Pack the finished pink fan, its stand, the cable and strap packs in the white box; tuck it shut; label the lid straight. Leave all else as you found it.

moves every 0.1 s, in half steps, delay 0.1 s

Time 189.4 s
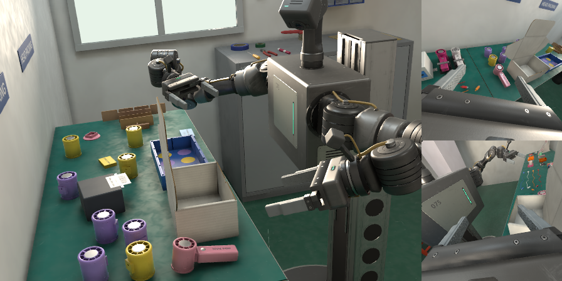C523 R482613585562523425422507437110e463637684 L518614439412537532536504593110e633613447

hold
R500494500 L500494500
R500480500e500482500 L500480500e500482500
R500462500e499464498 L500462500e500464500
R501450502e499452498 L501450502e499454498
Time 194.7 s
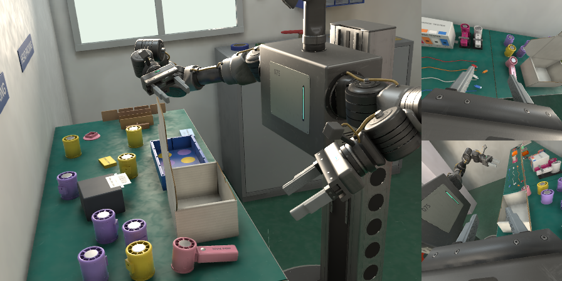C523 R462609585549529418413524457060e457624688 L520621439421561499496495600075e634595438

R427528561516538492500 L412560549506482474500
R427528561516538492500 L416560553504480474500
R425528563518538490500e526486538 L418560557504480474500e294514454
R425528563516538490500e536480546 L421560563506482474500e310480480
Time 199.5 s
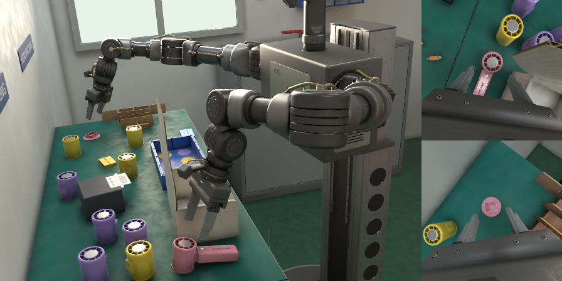C523 R368657692460590518541500591063e455598690 L476656477462592488462497593075e538578440

R472580504 L470548490496524498500
R480568504 L472558492498514500497
R488552506500500500497 L476556494
R492538504 L482542496500502502497
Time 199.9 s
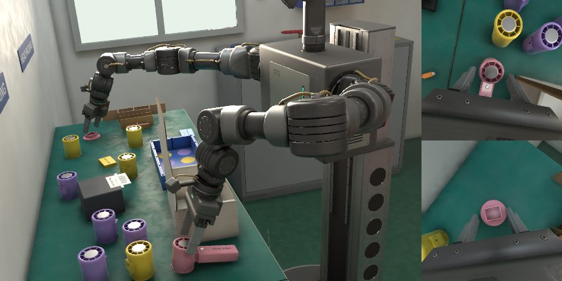C523 R363672693460590517541500591060e451604683 L470664475462592491477500597069e537583439

R496522502500500500497 L490524498
R498510502 L498510500500500500497
R500504502500500502497 L502502500
L500498500500500500497
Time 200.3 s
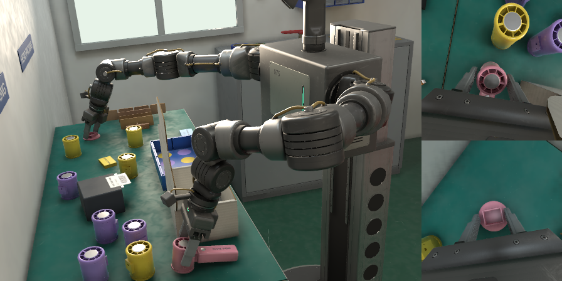C523 R362677693460590517541500591054e450607680 L468670474462592492478500598063e535587439

R500504500500500500497
L498500502500500500497
R500504500500500500497
L500500500500500500497
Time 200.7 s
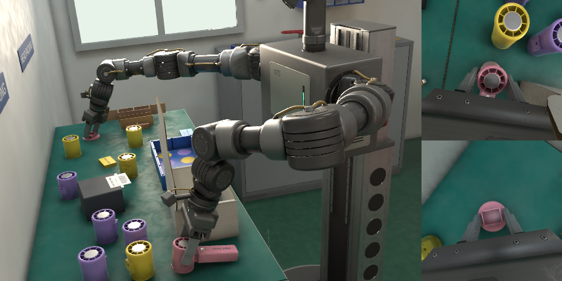C523 R362677693460590518541500591046e450607681 L468670474462592492478500598057e535587439

R500504500500500500497
L500500500500500500497
R500504500500500498497
hold
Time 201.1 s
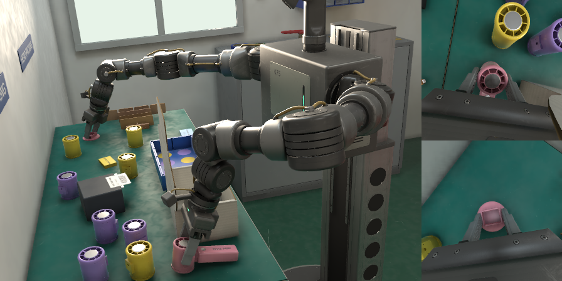C523 R362677693459590518541500591041e450607681 L468670474462592492478500598054e535587439

R500504502500500500497
hold
hold
hold
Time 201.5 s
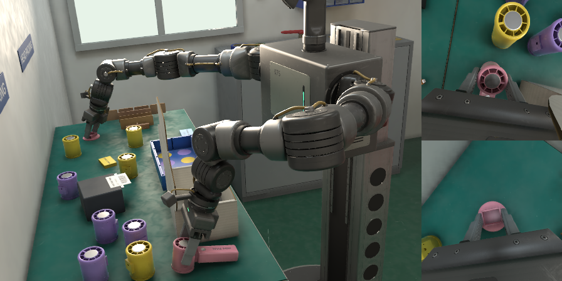C523 R362677693459590518541500591041e450607681 L468670474462592492478500598054e535587439

R506484500 L508478502
R510460496 L518454506
R516424494 L532420508
R524400490 L542400512e532430500
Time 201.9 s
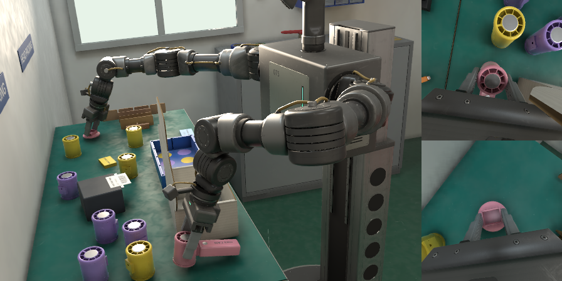C523 R363671693460590518541500591041e452604685 L471663475462592492478500598054e538582438

R532392478498496500500 L546390520500506500500e538410506
R540402466498492498500 L542394536500516500500e538406514
R554428446500486498500e530460540 L534412554500528500500e528424518
R567452429500480500500e536466548 L525430570500536498500
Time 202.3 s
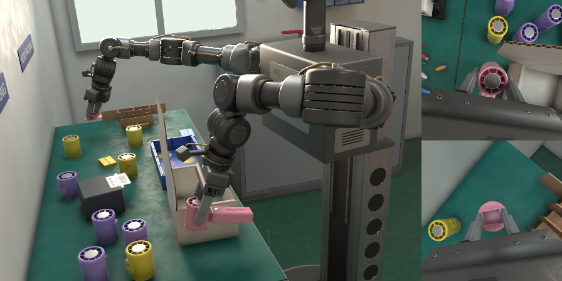C523 R371651686459590516536500593041e456595692 L479642482460592495488500599054e545566440

R577474415500474498500e536466544 L519442576500542498500
R579482409500472498500e532464534 L515446578500544500500
R579486409500472498500e526464524 L515452576500544500500
R579486409500472498500e522466518 L515456576500542500500
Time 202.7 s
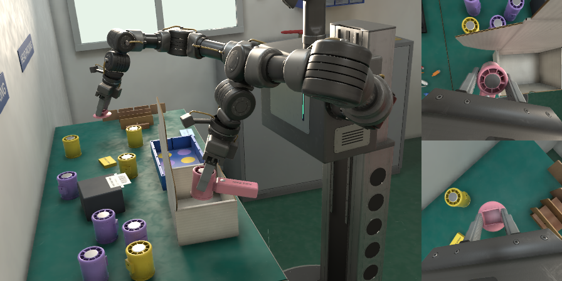C523 R384647672456589510521500598041e461590698 L482633495461592505513500599054e545560443

R579486409498470496500e518458510 L513464572500542498500
R579486409498470496500e514452502 L509472570502542500500
R579486409500472498500e510450494 L505482568502542500500e476504512
R579486409500472498500e506448488 L503490564502542500500
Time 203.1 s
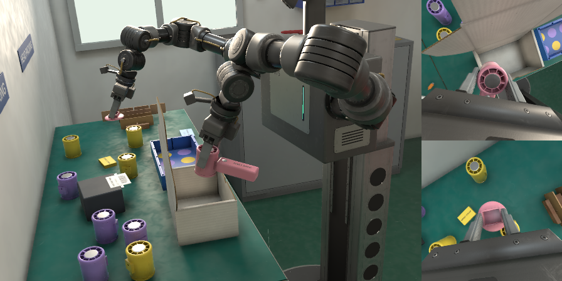C523 R401644652456590500500500600041e466580700 L485626511464592517544500590054e542555448

R579486409500472498500e500454482 L501500560500542498500
R579486409500470498500e498454478 L498508558500542500500
R579486409498470498500e496452470 L496520556500542500500
R579484411500472496500e490456464 L492528554502542500500
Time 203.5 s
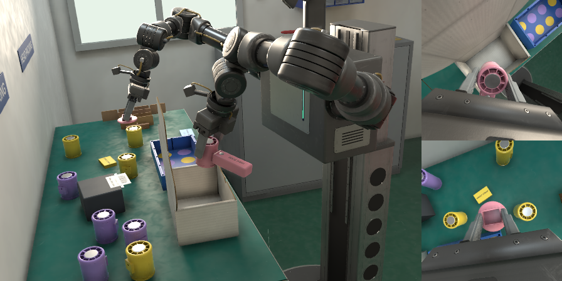C523 R416641634457590492480499598041e466570696 L484627523471592527568500573054e535557451

R581484409500472496500e486458456 L490534550502542500500
R581486407500472498500e484458450 L490538548500542500500
R581486407500472498500e482456444 L490538548500542500500
R581484409500470498500e485456438 L490538548500540500500
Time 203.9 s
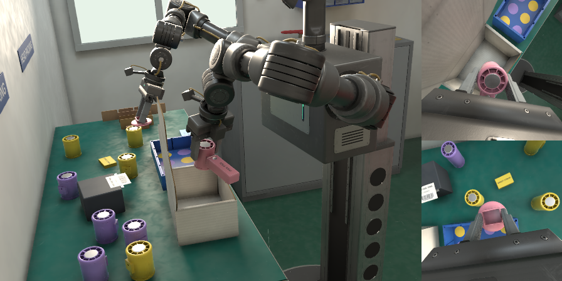C523 R431638617460590485463499593041e463562686 L482635533481592534586500551054e526562455

R579484411500470498500e487454432 L492530538500534500500
R575486415500474498500e489456430 L494522526500524500500
R563488429498478498500e493464438 L498510514500514500500
R548492446498484498500
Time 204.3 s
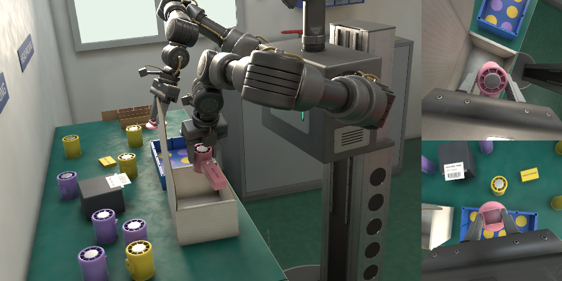C523 R445635601463590478447499585041e460553673 L481640539487592537594499534054e520566459

R528494472500490498500
hold
R502500498 L500500500
hold
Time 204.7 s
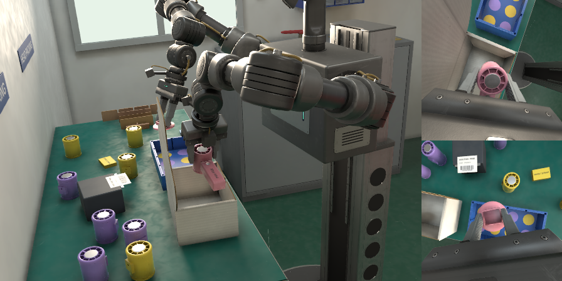C523 R449634597465591476443500582041e460551669 L481640539487592537594499533054e520566459

hold
L498522504500496500500
L494546510500494500500
L490580516
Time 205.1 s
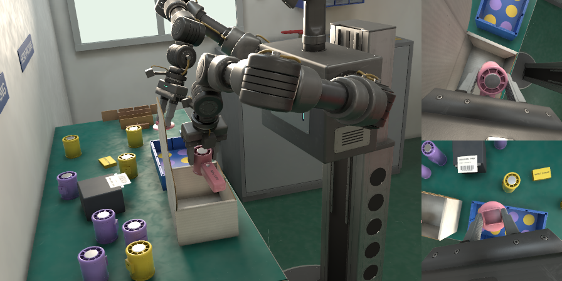C523 R449634597465591476443500582041e460551669 L481644540487592537594499535054e518569460

L488598520
L492600520
L496586516
L498564512
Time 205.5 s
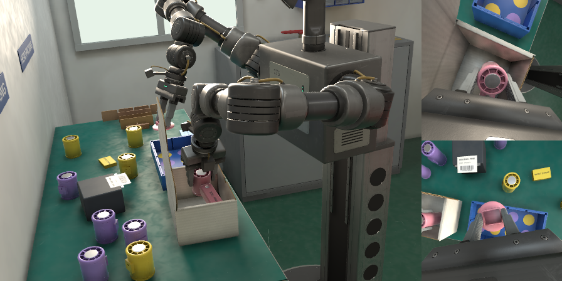C523 R449634597465591476443500582041e460551669 L478663543487592537593499536054e510583463

L498548510500500502510
L498526506
hold
hold
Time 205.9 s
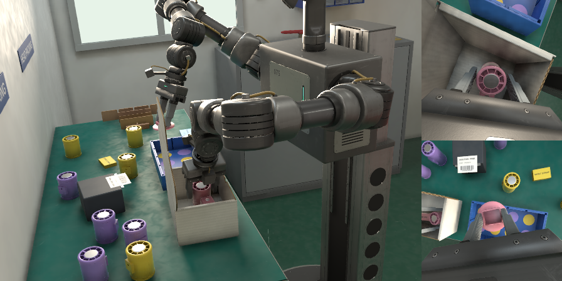C523 R449634597465591476443500582041e460551669 L478670545486592537593500536064e508588464

hold
hold
L502480496e506478498
L504456492
L506424486
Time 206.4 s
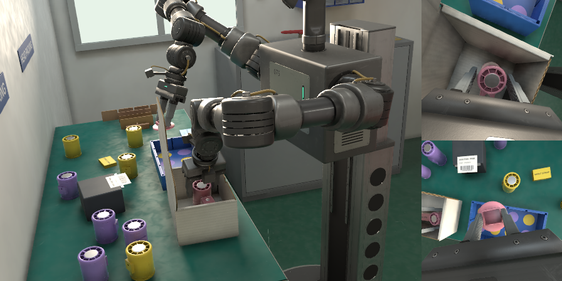C523 R449634597465591476443500582041e460551669 L478666544486592537593500536064e510584463

R504498498 L508406480500498498500
R514502484500498500500 L510408470500488500500
R526504468 L512422460500480500500
R538508454500496500500e501468434 L512452458502476500500
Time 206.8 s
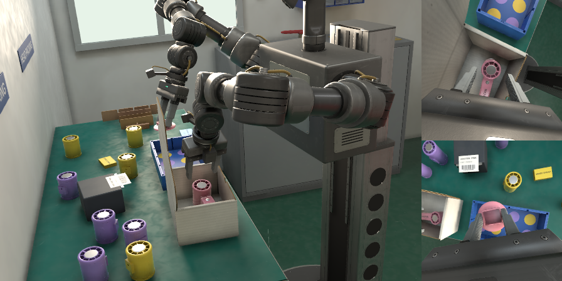C523 R450635595466591476443500582041e460551668 L480650540484592536591500540064e515575460

R546510444500494500500e541416408 L508476460502474500500
R549510440500492500500e593366377 L508490466500474500500
R553508438498494502500e637350345 L510490464500472500500
R557508436498494502500e639384333 L512488460500470500500
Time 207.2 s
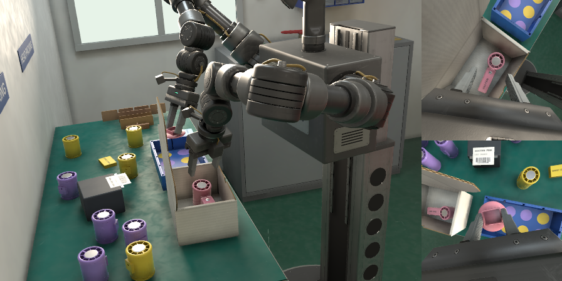C523 R460637583466590474439500579041e474528642 L482645531477592533581500558064e523569454

R563512429498494500500e593444359 L514490454500466502500
R567514419500492500500e533496392 L512488450500464502500
R567518413500490500500e493526410 L510488450500462500500
R563516407498490500500e493530412 L510488450500460500500
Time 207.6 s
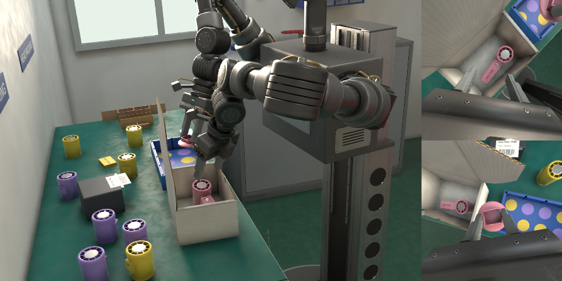C523 R473640567467590473435499576041e485524617 L485642522469591526565500576064e531567449

R555516400498490500500e511526410 L512488448500460500500
R543514394498490500500e523524410 L516488448500460500500
R527516388498490500500e521528416 L516486446500460500500
R509516386498492500500e509536426 L514486446500460500500
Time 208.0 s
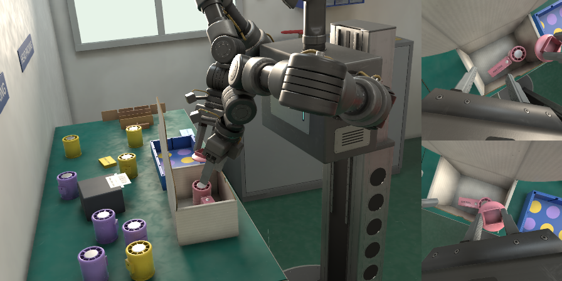C523 R482643547468590470430500572041e489529599 L487640511463591517542500591064e538564445

R493516388498492500500e481552440 L512488446498460502500
R481512392498492500500e466558452 L512488448498462502500
R473510406498492500500e460560464 L514488448500462500500
R473508430e468548474 L514488448500460500500
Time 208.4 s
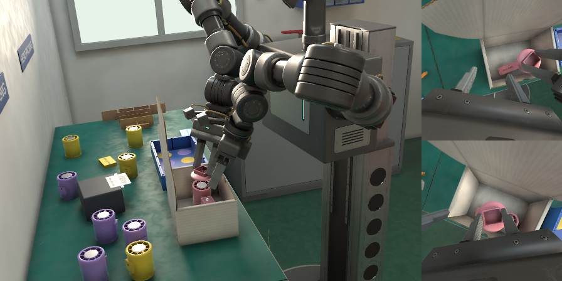C523 R479646525470590468427500568041e484539589 L490637501459591507516500599064e544561443

R478504458500498502500e482530484 L516486448500460500500e532474498
R490500480 L516486448500462500500e534466506
L516488456500466500500e532468504
L512490464500472500500e522478504
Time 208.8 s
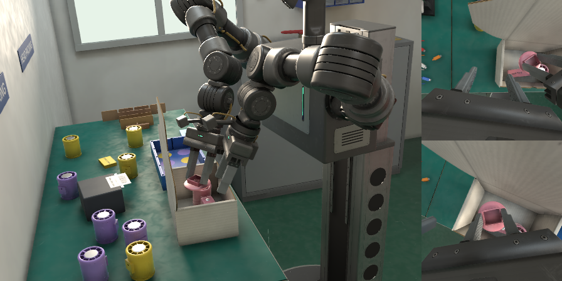C523 R477647519470590468426500567041e482543586 L493635491458591496490500599064e551556443

L508494478498482500500
L502498488
hold
hold
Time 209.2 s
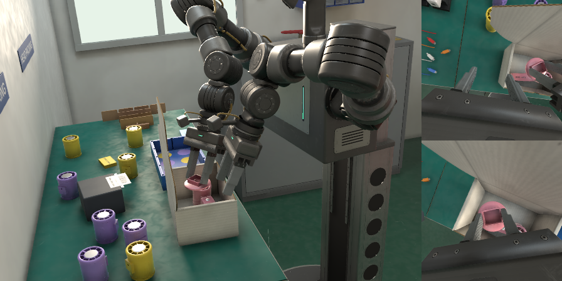C523 R477647520470590467426500567041e482543586 L494634487459591492482500598064e552554443

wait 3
R500500502
hold
hold
R500500502
hold
hold
R496522500500498500500e478524496
R492548498500496500500e460552488
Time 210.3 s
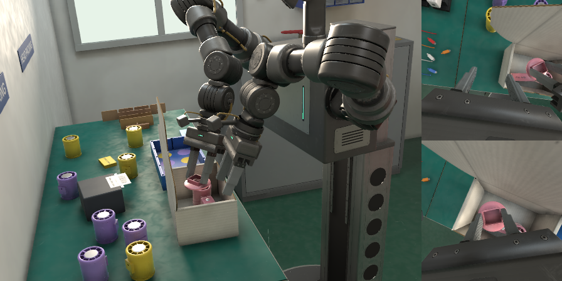C523 R477647520470590467426500567041e480544586 L494634487459591492482500598064e552554443

R488582490e446586476
R482602484e440614471
R484604484e446618474
R486588486e462598480
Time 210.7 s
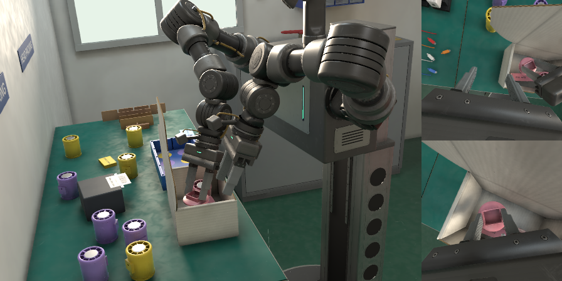C523 R474663518471590467425500566041e469564581 L494634487459591492482500598064e552554443

R490566490e476574486
R494548492498500500510e480560494
R498526496e486536500
Re494516500
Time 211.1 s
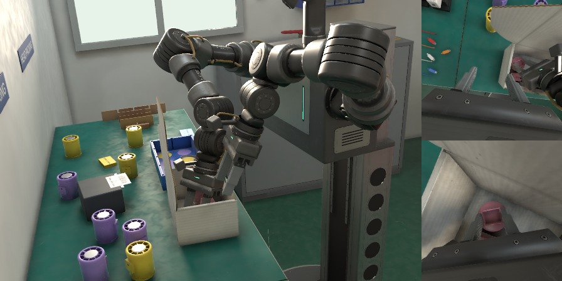C523 R472676516471590467425500566042e465577580 L494634487459591492482500598064e552554443

R500500500
hold
hold
hold
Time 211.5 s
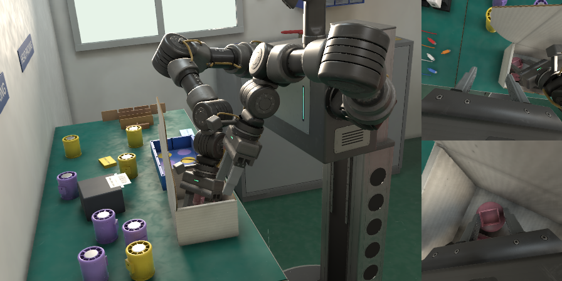C523 R472676515471590466425500566051e465577580 L494634487459591492482500598064e552554443

hold
R504478504
R508452508
R512420514
R516398520500500500537
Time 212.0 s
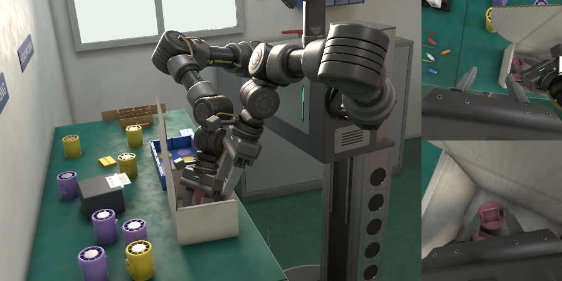C523 R473671516471589466425500566051e465571582 L494634487459591492482500598064e552554443

R518386526
R518392534e520412544
R509412560502504500500
R503434588502508500500
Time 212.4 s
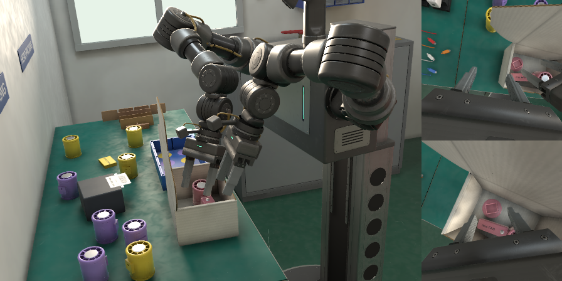C523 R476649522471589466425500566082e468554591 L494634487459591492482500598064e552554443

R499452606502508498500 L500500502
R495460614502510498500
R493464618502510498500
R493466618502510498500e495456598
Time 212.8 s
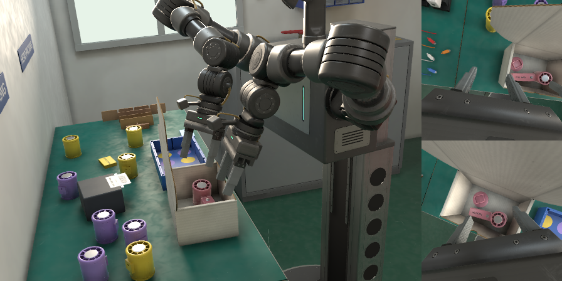C523 R476639543469590469429500571088e465545608 L494634488459591492482500598064e552554443

R487470618502510498500
R479476612502510500500
R477486584
R480494554502504498500
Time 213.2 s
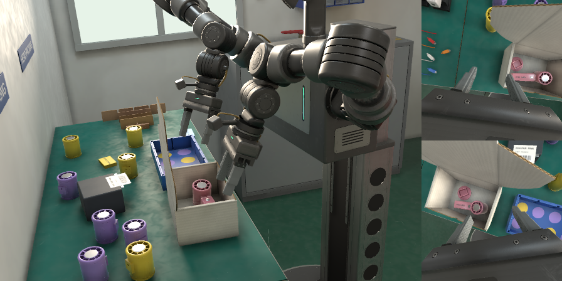C523 R473634565467590471434500575088e464539628 L494634488459591492482500598064e552554443

R484500536502504498500e500494544
R488502530e532464530
R488500530502502500500e580420519
R490502530e630388493
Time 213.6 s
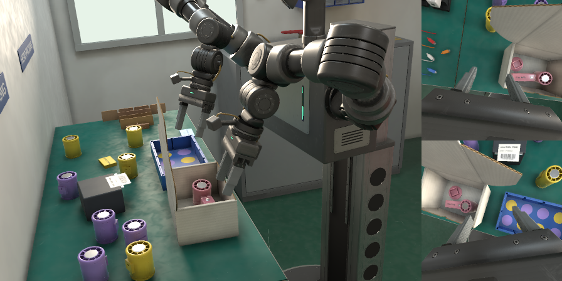C523 R470634572468590472435500576088e470532635 L494634488459591492482500598064e552554443

R482498534500502500500e660386469
R460496552500506500500e608432497
R435500571498508498500e505494566
R417516583498508498500e427544617
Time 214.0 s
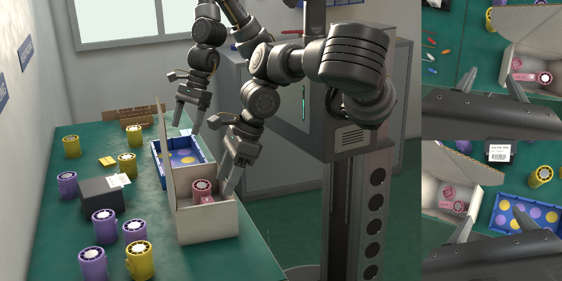C523 R466633579466590473436499577088e491518632 L495634487459591492482500598064e552554443

R407528583500508498500e405572629 L492500506500500500500
R405534575e413586621 L496500504
R409532567502506500500e423596617
R407532563502506500500e433606613
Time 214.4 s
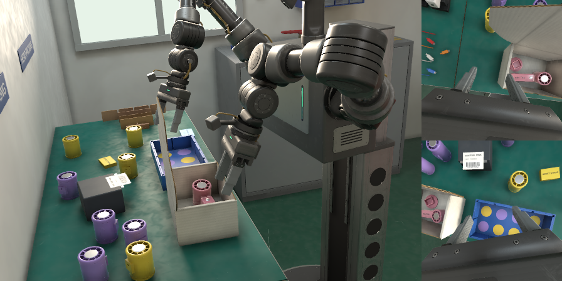C523 R449638595467591474440501580088e475530656 L493634488459591492482500598064e552554443

R403534565502508500500e445612606
R401536567500508500500e457614594
R403534567500508500500e469608582
R403532565e477604570
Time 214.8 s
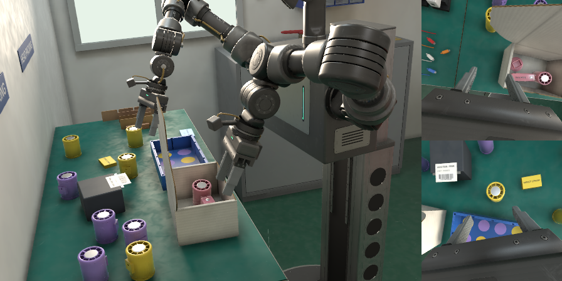C523 R428645609466591476444501583088e463556681 L494634488458591492482500598064e552554443

R403532565502506502500e482600556
R403532563502506502500e484592540
R407532563500506500500e488574526 L500500500
R422528553500506500500e494546516
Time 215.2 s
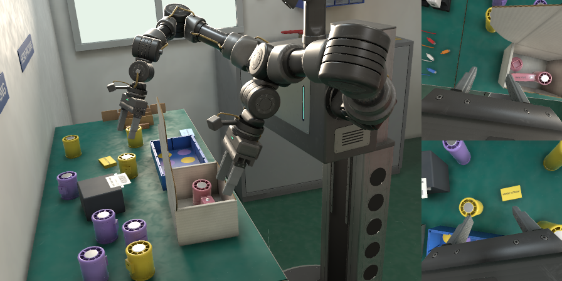C523 R409652622465591478447500585088e460574690 L494634488458591492482500598064e552554443

R444518538e496524506
R468508518
R488502506
hold
